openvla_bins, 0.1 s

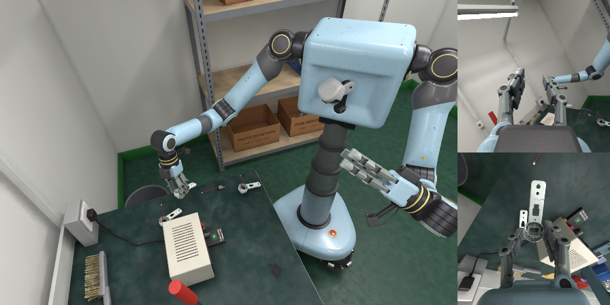R -192 151 1032, 12 82 56, 88 18 -45, 39. L 263 9 594, -83 -55 10, 26 -21 94, 36. Camera 942, -8 -71 -70

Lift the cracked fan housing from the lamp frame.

133 126 122 122 117 120 71 128 130 129 130 130 127 89
